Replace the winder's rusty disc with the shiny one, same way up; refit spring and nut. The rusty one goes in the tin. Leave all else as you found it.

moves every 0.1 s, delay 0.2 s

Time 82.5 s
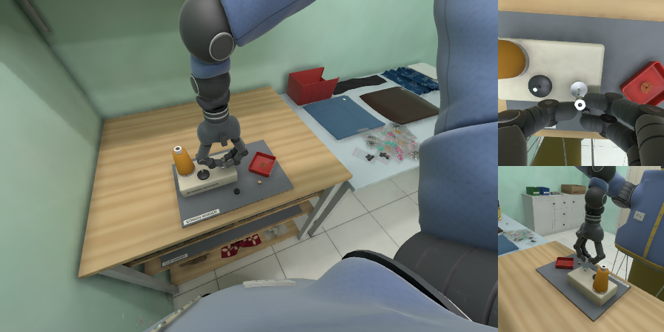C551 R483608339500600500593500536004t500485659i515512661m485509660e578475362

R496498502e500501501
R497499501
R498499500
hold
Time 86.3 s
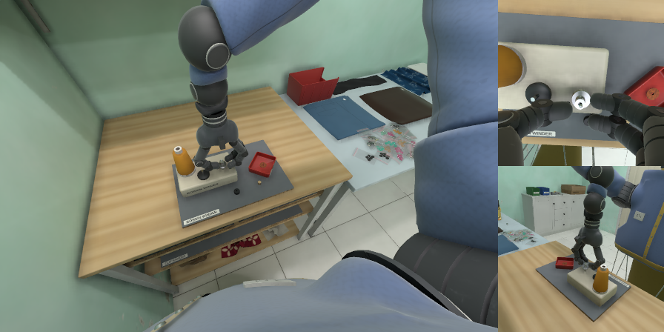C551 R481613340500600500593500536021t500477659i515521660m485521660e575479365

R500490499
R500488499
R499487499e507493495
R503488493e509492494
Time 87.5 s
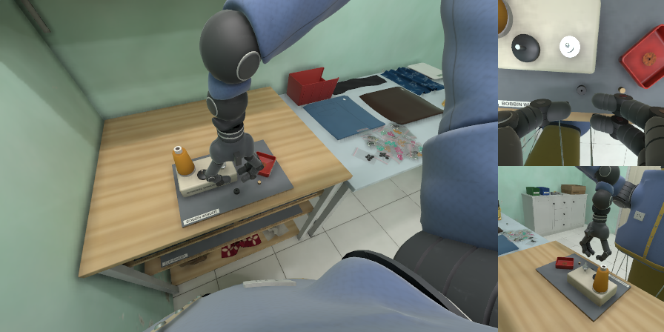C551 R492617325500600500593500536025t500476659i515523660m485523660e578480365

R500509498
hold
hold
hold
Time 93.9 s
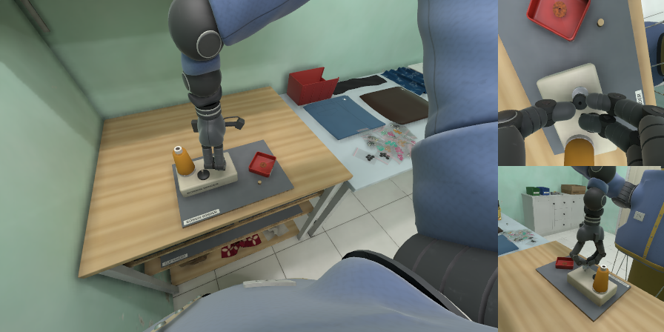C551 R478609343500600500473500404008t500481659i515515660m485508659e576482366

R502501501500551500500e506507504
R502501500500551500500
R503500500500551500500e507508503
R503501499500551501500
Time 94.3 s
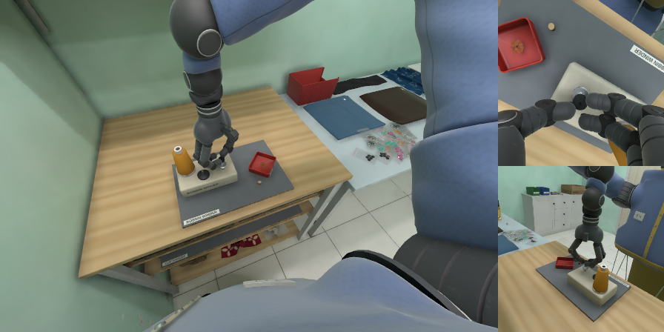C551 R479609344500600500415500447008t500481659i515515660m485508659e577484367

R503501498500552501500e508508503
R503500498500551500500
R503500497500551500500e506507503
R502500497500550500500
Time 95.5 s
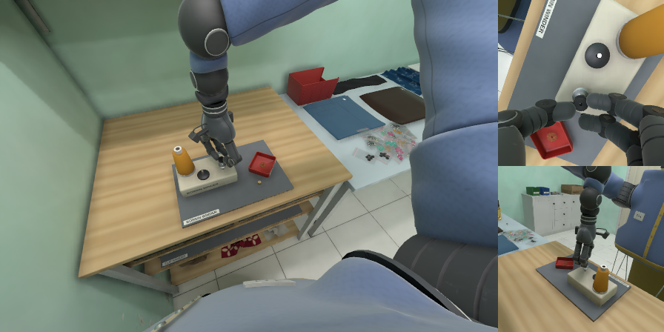C551 R481609344500600500431500572009t500481659i515516660m485508659e581489369

R497499500501466500500t500492500i500509500m500515500
R496499500500454500500t500495500i500506500m500513501e498496498
R496499500500451499500m500510501e498496499
R496499499500452500500e497497499
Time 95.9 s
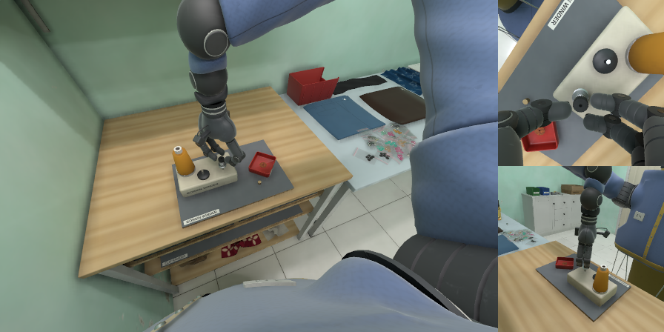C551 R480610344500600500405500530027t500474659i515524660m485522660e580488369

R496499498500451500500m500502500e498497499
R496499498501450500500t500501500e498496498
R496499497501449500500e497496498
R497499496500449500500e498496498
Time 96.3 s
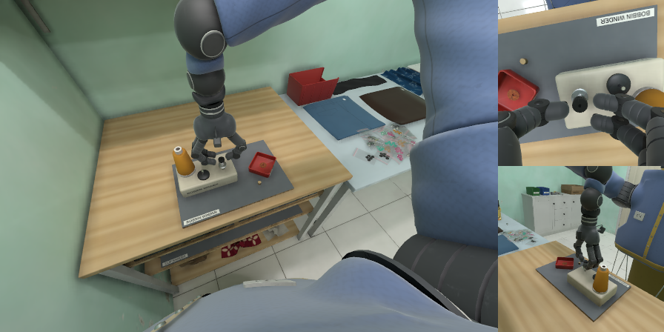C551 R479610344500600500409500459028t500474659i515524660m485524660e578485368

R498499496500450499500
R499500496501450500500
R499500496500450500500e500497498
R500500496500450500500e501495497
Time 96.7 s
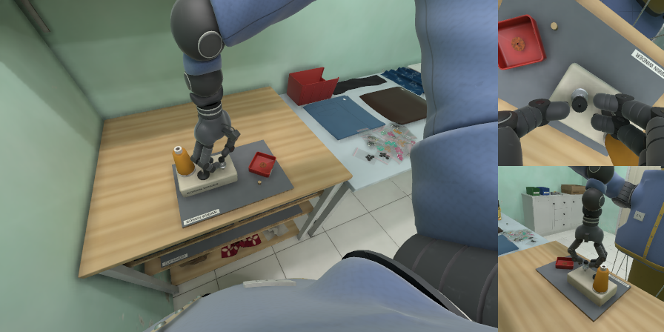C551 R479610343500600500460500408028t500474659i515525660m485524660e577483367

R500499497501450500500e501495497
R501499497501451500500
R501500498500451499500
R501500499500451499500e501497498
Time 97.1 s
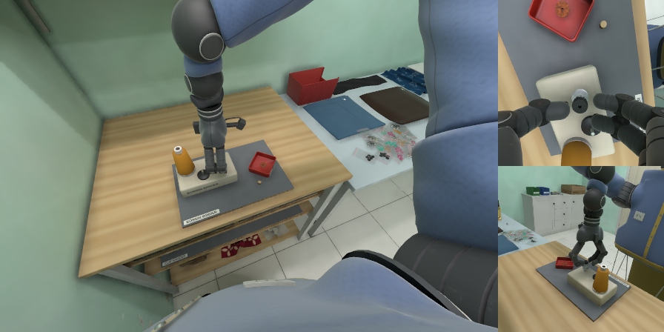C551 R479610342500600500532500405028t500474659i515525660m485524660e576481366

R501500499500452500500
R501499499500452500500e503496498
R500500499501452500500
R499500499501452500500e500496498
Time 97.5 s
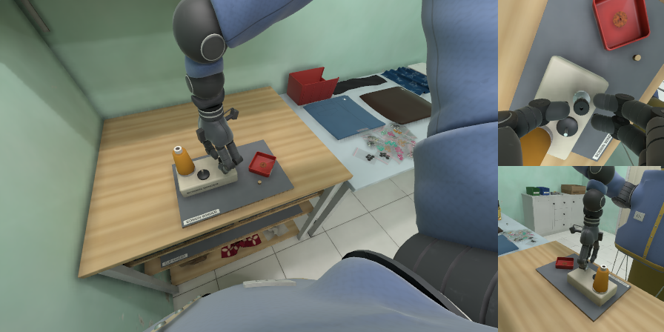C551 R480611342500600500581500441028t500474659i515525660m485524660e576479365

R500500499500452500500
R500499499500452500500e501497497
R499499499500452500500
R499499499501451500500
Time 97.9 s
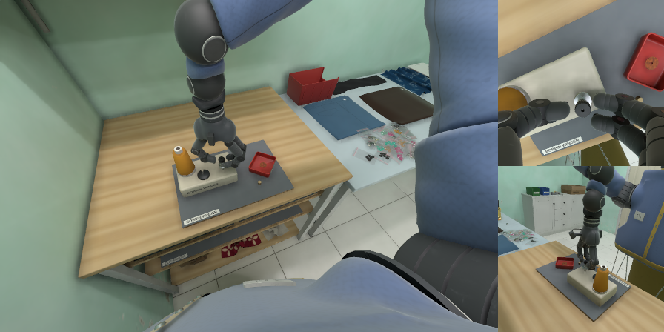C551 R480611342500600500600500508028t500474659i515525660m485524660e576477364

R500500498501451500500e500496497
R500499498500452499500
R500499498500452499500
R500499499500452500500e502497498
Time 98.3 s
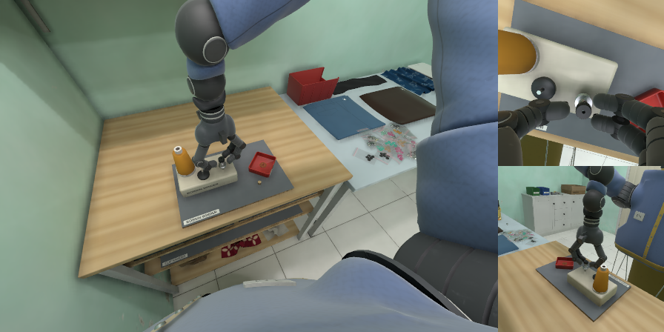C551 R480611342500600500564500577028t500474659i515525660m485524660e575475363

R501499499500452500500t500503499i500498499m500498499
R501498498500454500500t500501500i500499500m500500501
R500499498500463500500t500502500i500498500m500499500e501497498
R500499499500473500500t500502499i500498499m500498499
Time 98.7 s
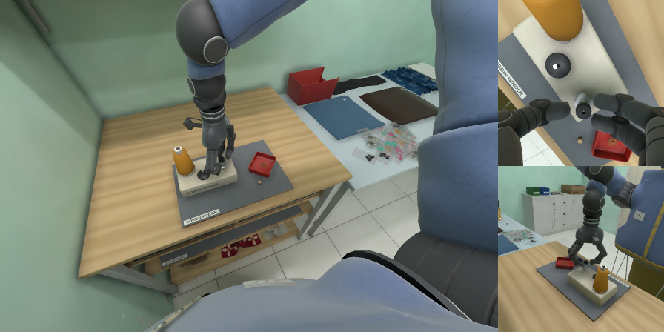C551 R480611342500600500509500600026t500476658i515524660m485524660e575473362

R500499499501478500500t500502500i500497500m500497500
R500499499501479500500t500500499i500499500m500499500
R500499499500479500500t500501501i500499501m500498501e497490493
R500499499500484500500t500501500m500499500e493480486
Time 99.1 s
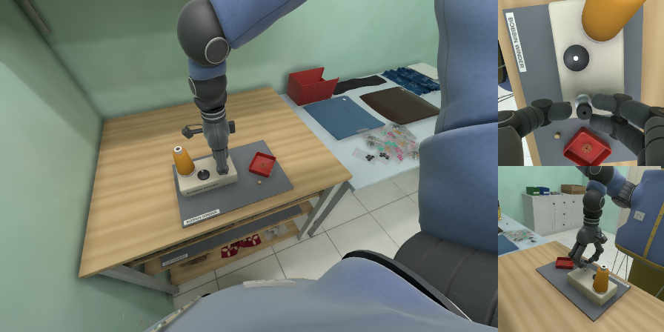C551 R481611342500600500468500595022t500477658i515521660m485522660e574472361

R499498499
Ri500498499m500499499
R500499499500500500500i500499500m500499500
hold
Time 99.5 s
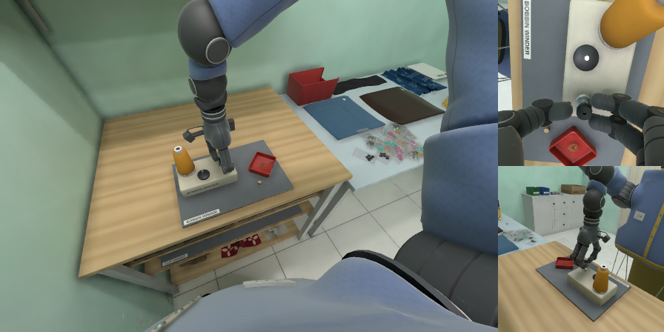C551 R481611342500600500459500591021t500478658i515521660m485521660e573466357

R499499499t500504501i500495501m500496501
R499499500500502500500i500495500m500495500
Rt500504500i500495500m500495500
R500499500500503499500t500504500i500494500m500495500
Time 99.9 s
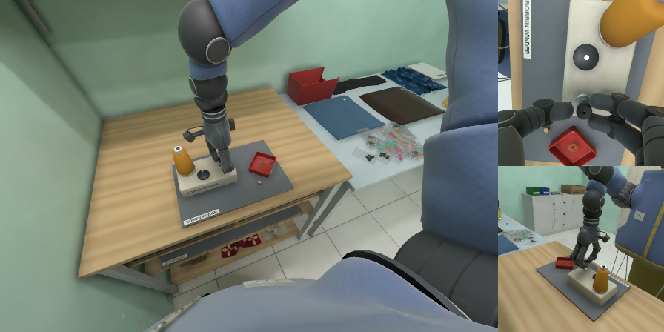C551 R481611342500600500459500591014t500481659i515517660m485518660e573466357

Ri500499500m500495500
R499499499500502500500t500498500m500495500
R499499499500513500500i500501499m500495500
R499499499500532500500t500502499i500497499m500500499e502504503
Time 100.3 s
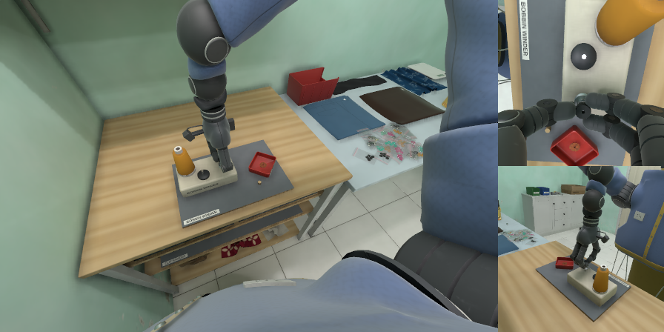C551 R481611342500600500464500593010t500482659i515515661m485512660e572466357

R498499498500545500500t500505498i500496498m500499498
R498499498500549500500t500506497i500495498m500498498e503506504
R498499499500549500500m500496498
R498499499500549500500e503507504
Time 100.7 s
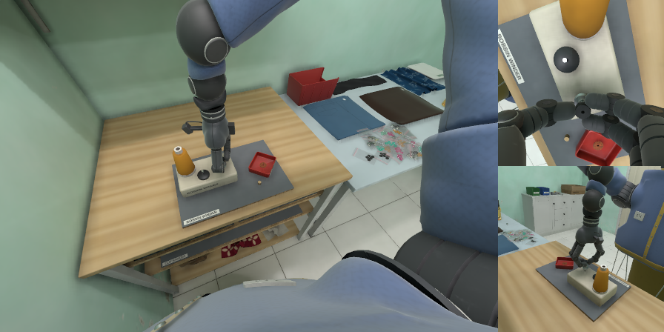C551 R480611342500600500518500598008t500483658i515514660m485512660e573468358

R498499500500550500500i500496498
R498499500500550500500t500504498e503506504
R498499500500550500500
R498499500501549500500
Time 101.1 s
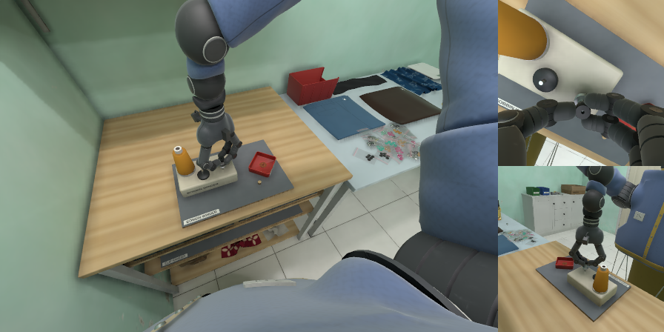C551 R480611342500600499579500561007t500483658i515513660m485511659e573471360

R499499501500549500500e504507504
R499498501500550500500
R499499501500550500500
R499499500500550500500e504507504
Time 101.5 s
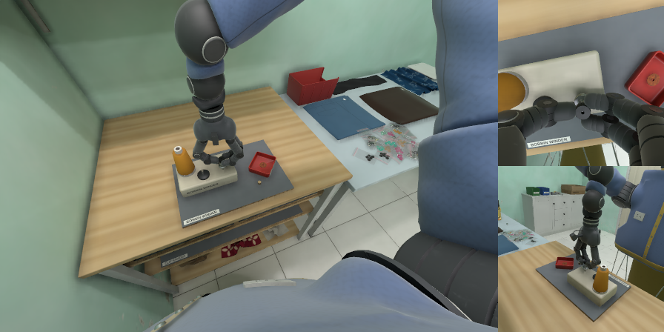C551 R480611343500600500599500484007t500483658i515513660m485512660e574473362

R500499500500549500500
R500499500500549500500e504506503
R501499500500550500500
R501499500500550500500e505507503
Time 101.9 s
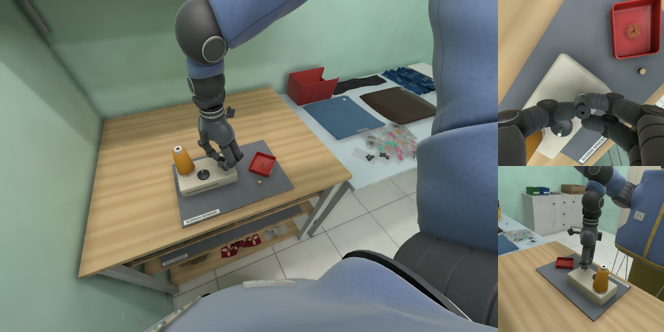C551 R480611343500600500571500429007t500483658i515513659m485511660e575476363

R501499500500549500500
R501499499500550500500e505506503
R501499499500549500500
R501499499500549500500
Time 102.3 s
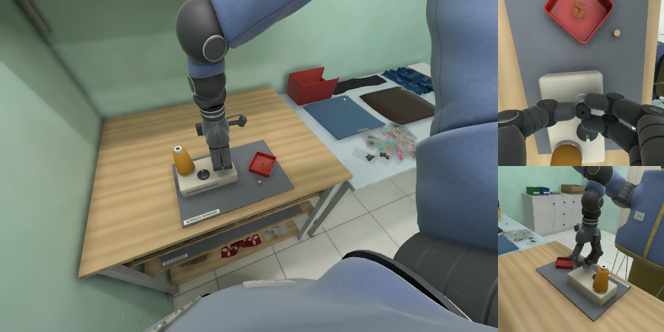C551 R480611343500600500505500400007t500483658i515513659m485511660e576478364

R501499498500549500500e505507503
R501499498500550500500
R501499497500550500500e504505503
R501499497500550500500
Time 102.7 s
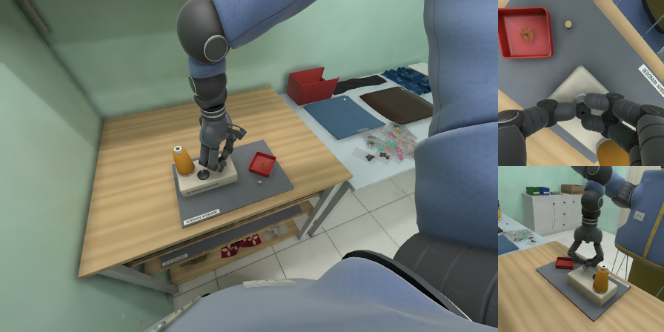C551 R481611343500600500438500422007t500483658i515513659m485511660e577480365

R501499497500549500500e503506503
R500499496500549500500
R500499496500549500500e503506502
R500499496500550500500e503506502
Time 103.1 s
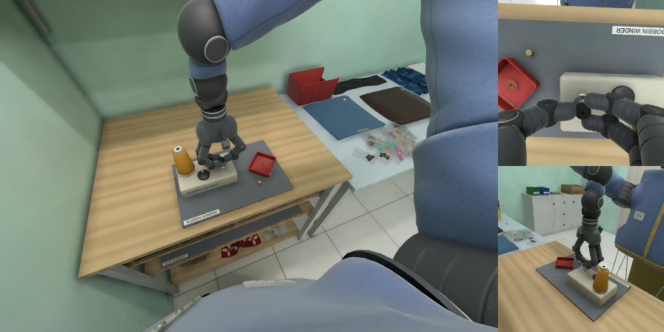C551 R481612343500600500401500483007t500484658i515513659m485512660e578482366

R499499496500550500500e503506503
R499499496500550500500e502506504
R499499496500542500500e502505503
R499499497500525500500
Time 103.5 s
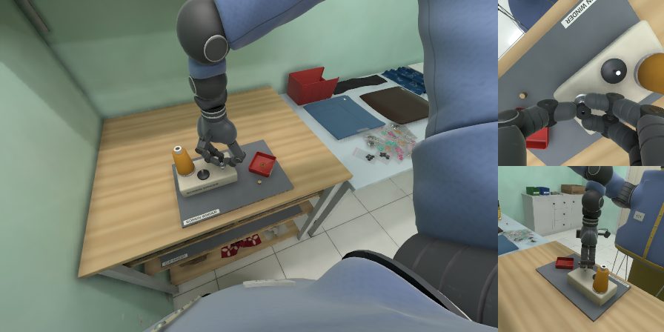C551 R481611342500600500415500553007t500484658i515513660m485512660e578484367

R499499497500509500500t500502499i500497499m500498499
R499499497500502500500t500501500i500499500m500499500
R499499497500501500500t500499500i500501500m500501500
R499499497500500500500t500497500i500503500m500502500
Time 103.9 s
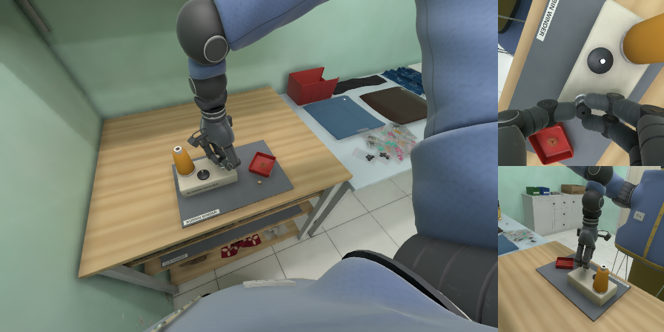C551 R481611342500600500430500572007t500484658i515514660m485512660e578485367

R499499498500491500500t500496500i500504500m500504500
R499499498501472500500t500494500i500506500m500508500
R500499499501457500500t500493500i500509500m500512500e501497498
R500499500500452500500i500507500m500512499
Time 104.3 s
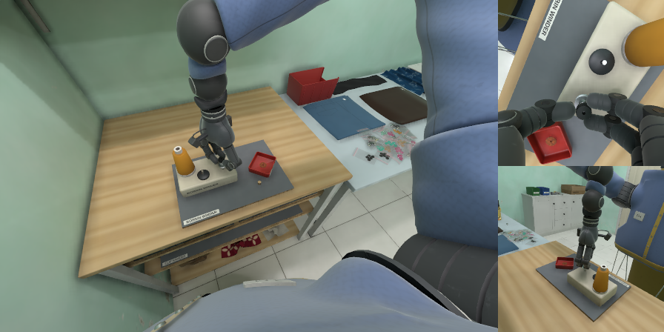C551 R481611342500600500419500559016t500479658i515518660m485517660e578485368

R500499500500451499500i500504500m500505500e502496498
R499499500500452499500
R499499500500452500500m500498500e500495497
R499499501500452500500
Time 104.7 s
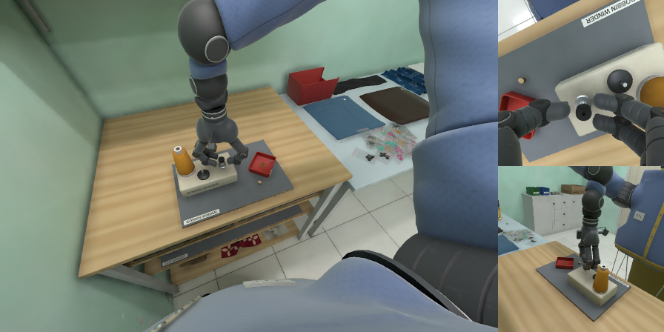C551 R481611342500600500401500484029t500474658i515524660m485526660e578483367

R499499501501452500500
R498499500501451500500e500497498
R498499500500452500500
R498498499500452499500e500495498
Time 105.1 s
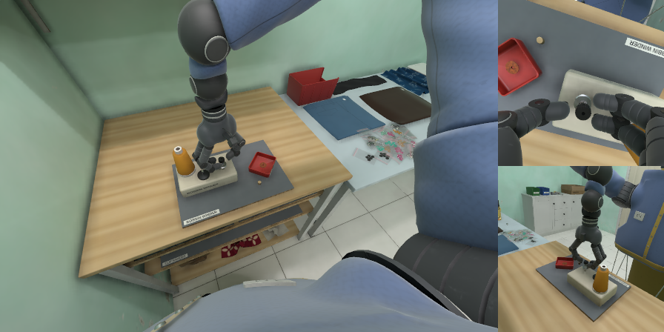C551 R481612343500600500429500429028t500474658i515524660m485525660e577481365

R499499499500452499500
R499499499501452500500e499495497
R498499500500452500500
R498498499500452500500e500496497
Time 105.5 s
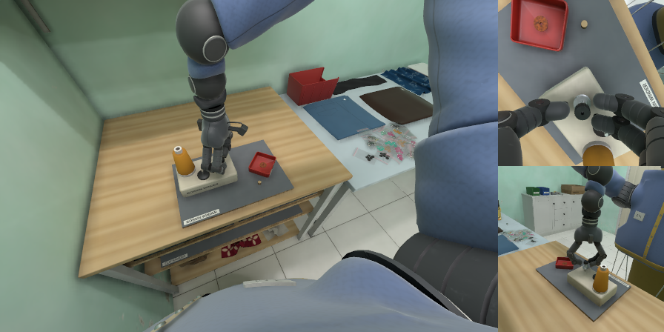C551 R480612343500600500501500400028t500474658i515524660m485525660e576478364

R498499499500452500500
R499499498501451500500e499496498
R499499498500451500500
R498499498500451500500e499495497
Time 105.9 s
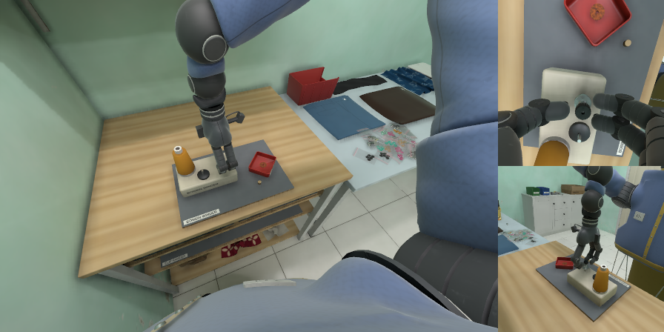C551 R480612343500600500566500425028t500474658i515524660m485525660e575476363

R498499498500450500500
R499498498501449500500e499494496
R500499498501450500500
R499499498500450500500e499496497
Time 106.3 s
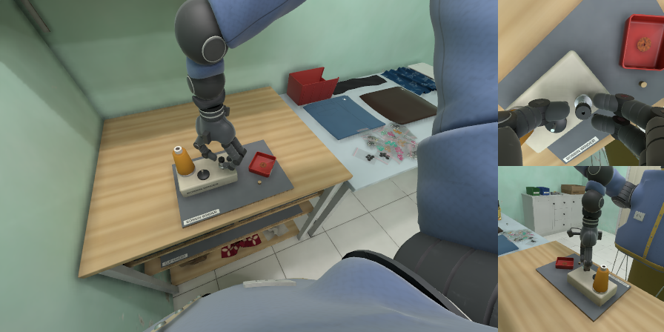C551 R480611343500600500599500489028t500474658i515524660m485525660e574474362

R499499498500450500500
R500498498500451500500
R501499498500452500500e501496497
R500499498501452500500
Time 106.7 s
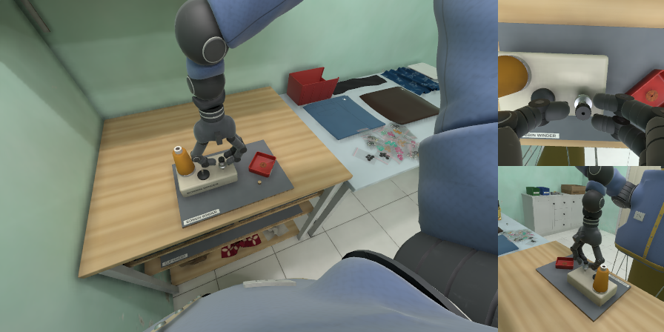C551 R480611342500600500587500550028t500474658i515524660m485525660e574472361

R500499498501452500500t500503500i500497500m500497500
R501499498500452499500t500501500i500499500m500499500e500496497
R501499499500452499500t500503499i500497499m500498499
R500498499500457500500t500499500i500499500m500500501e500496497
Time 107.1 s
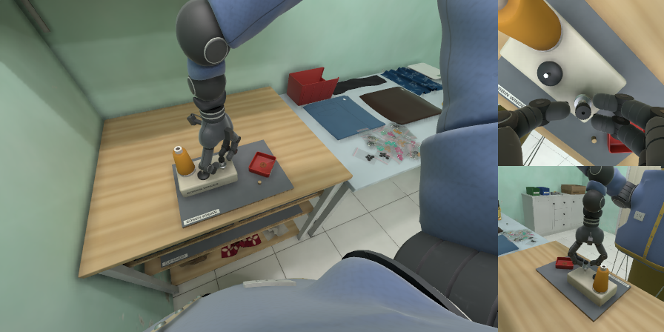C551 R480611342500600500533500594025t500476658i515523660m485523660e573469359

R500499499500465500500t500501500i500498500m500499500
R500499499500471500500t500502501m500497501
R500499499500473500500t500501500m500499500e500497497
R500499499500476500500e494484488
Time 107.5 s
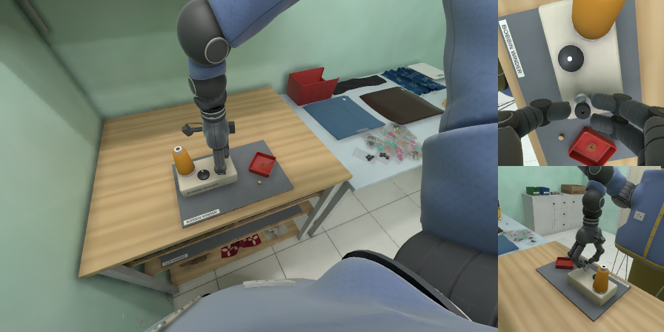C551 R481612342500600500475500597022t500477659i515521660m485522660e572467358

R500499499500487500500t500501499i500498499m500499499
Rt500499500i500499500m500499500
R500499499500500500500t500502499m500498499
Rt500500501i500501501m500499501
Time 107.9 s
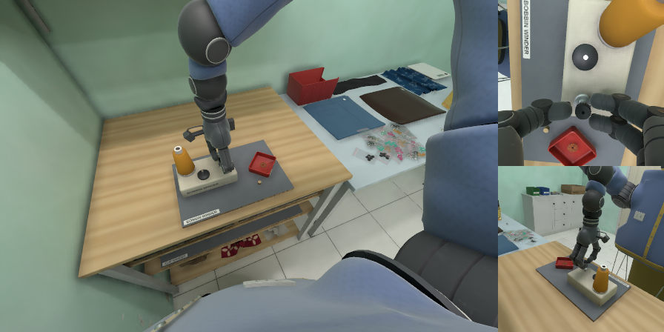C551 R481611342500600500459500591021t500477658i515520659m485521660e571463355

Rt500504500i500496500m500495500
R499499499501501500500t500504501i500495500
R499499499501502500500t500504500i500495500m500495500
R499499498500503500500t500504500i500495500m500495500
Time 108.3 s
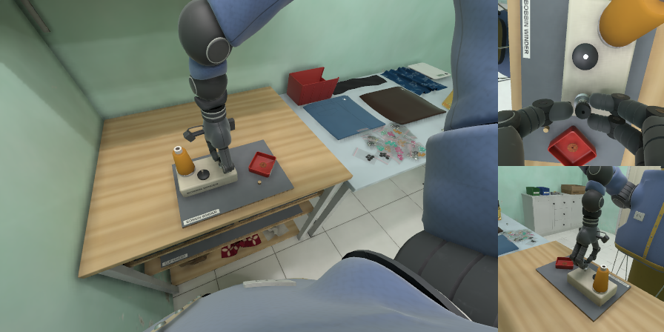C551 R481611342500600500459500591014t500481658i515517660m485517660e571463354

Rt500499500i500495500m500495500
R500499499500502500500t500498500i500501500m500495500
R500499499500508500500t500501499i500499499m500500499e500500500
R499499498500526500500t500504498i500498498m500499498
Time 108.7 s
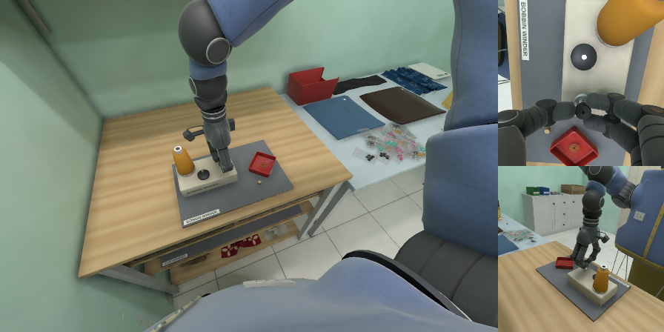C551 R481611342500600500463500593011t500481659i515515661m485512660e571463354

R498499498500542500500t500505498i500496498m500498498
R498499499500548500500i500496498e502507505
R498498499500550500500t500504498i500495498
R498498499500549500500m500497499e502506504
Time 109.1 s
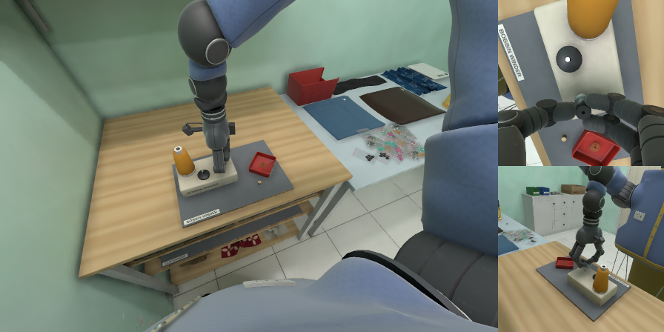C551 R480612342500600500522500598008t500483658i515514660m485512659e571464356

R498499500500549500500
R498499500500550500500e503507504
R499499500500550500500
R499498500500549500500e504507504
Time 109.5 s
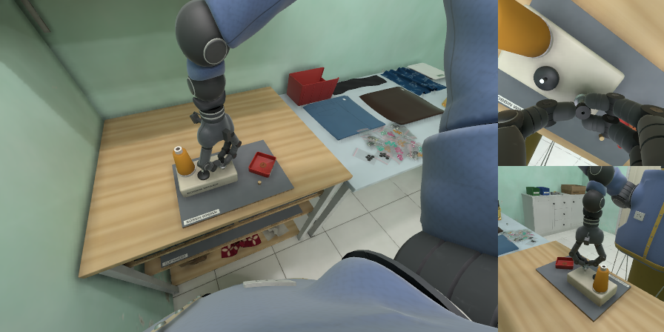C551 R480612342500600500576500566008t500483658i515514660m485512659e571467357

R499499500500549500500
R499499500500549500500e504506504
R499498500500550500500
R500498500501550500500e504507504
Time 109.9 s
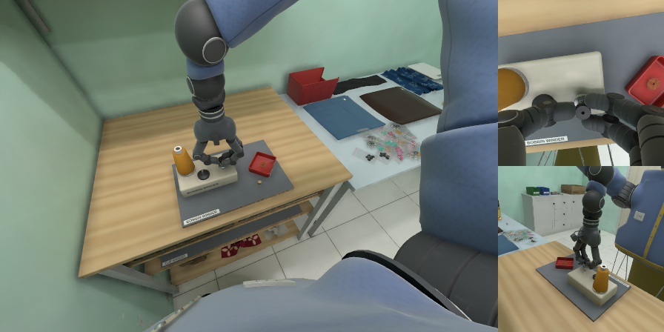C551 R480611343500600500600500500008t500483658i515514660m485512659e572469359

R500499500501550500500e505507505
R500499500500549500500
R500499500500550501500e506507504
R501499500500550500500
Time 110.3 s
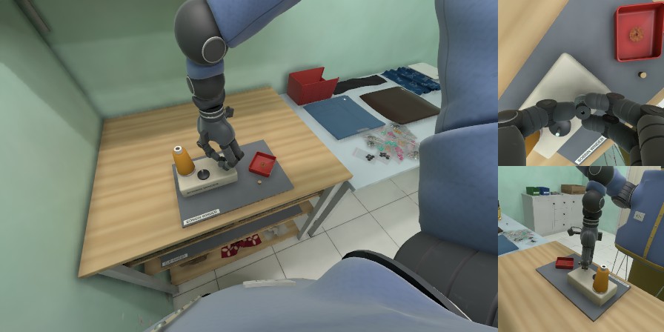C551 R480611343500600500574500433008t500483658i515514660m485512659e573472361

R501498499500549500500e505506504
R501499499500549500500
R501499499500549500500e506507504
R501499499500550500500
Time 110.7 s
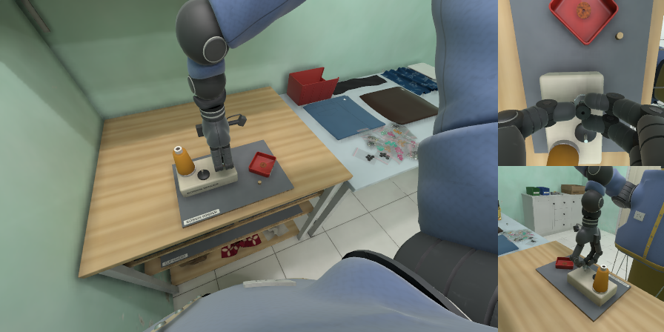C551 R480612343500600500511500401008t500483658i515513660m485512659e575474362

R501498498500550500500e505506503
R501499498500550500500
R501499498500550500500e505506503
R501499497500550500500
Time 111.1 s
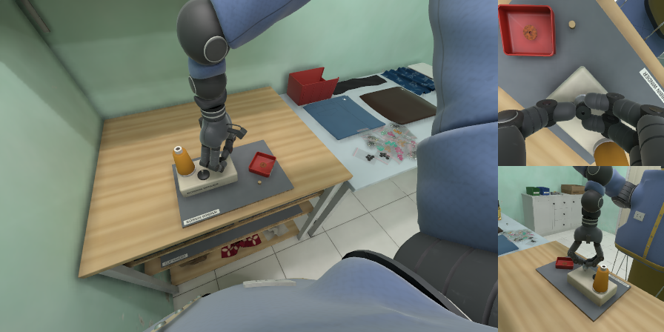C551 R481612343500600500442500419008t500483658i515513660m485512660e576477363

R500499497500549500500e504506503
R500499497500549500500
R500498497501549500500e504506503
R499499497501549500500e503506504
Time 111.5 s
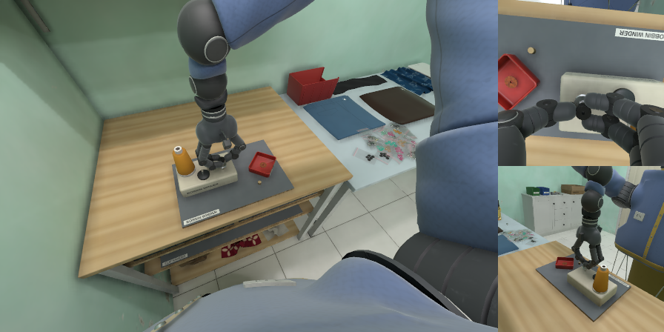C551 R481612343500600500402500478007t500483658i515513660m485512660e577478364

R499499496500550501500e503505502
R499499496500550501500e504506503
R499499497500546500500e502506503
R499499497500530500500
